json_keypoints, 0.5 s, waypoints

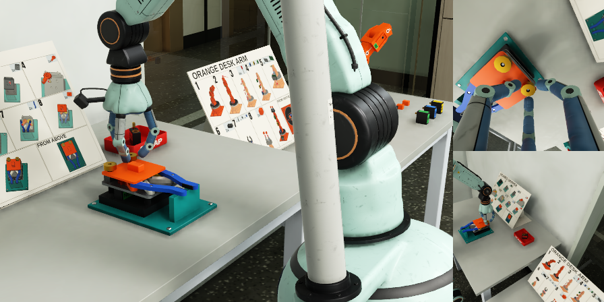R 446 -13 942, 0 -1 -100, 35 -94 1, 30, tips 0 -23 146, 20 12 147, -20 12 147. Base. Camera -450 970 1443, 52 -78 -35, -83 -56 1
{"arm": {"points": [445.4, -11.6, 1061.5, 436.8, 10.0, 941.1, 454.4, -36.8, 941.9], "thumb": [0.0, -22.6, 146.4], "index": [19.8, 12.3, 146.6], "middle": [-19.7, 12.0, 147.1]}, "base": [0.0, 0.0, 0.000]}

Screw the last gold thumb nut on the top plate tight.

{"arm": {"points": [445.9, -12.2, 1061.5, 419.9, -12.7, 941.6, 470.9, -13.9, 941.4], "thumb": [0.0, -22.5, 146.4], "index": [20.4, 12.1, 146.6], "middle": [-20.4, 12.2, 147.1]}, "base": [0.1, 0.1, 0.000]}
